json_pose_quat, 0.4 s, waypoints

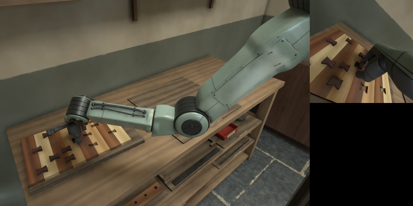R 685 326 64, 6 -1 -100, 96 -26 6, 8, tips 19 37 149, 21 75 150, 8 53 90, -13 48 79. Base. Camera 38 557 649, 56 -61 -56, -74 -67 0
{"arm": {"position": [0.685, 0.326, 0.064], "rotation": [0.020, 0.794, 0.607, 0.020], "gripper": 0.008, "thumb": [0.019, 0.037, 0.149], "index": [0.021, 0.075, 0.150], "middle": [0.008, 0.053, 0.090], "ring": [-0.013, 0.048, 0.079]}, "base": [0.000, 0.000, 0.000]}

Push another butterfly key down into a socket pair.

{"arm": {"position": [0.685, 0.326, 0.074], "rotation": [0.019, 0.796, 0.605, 0.019], "thumb": [0.019, 0.036, 0.149], "index": [0.021, 0.076, 0.151], "middle": [0.007, 0.052, 0.089], "ring": [-0.013, 0.048, 0.078]}, "base": [0.001, 0.000, 0.000]}
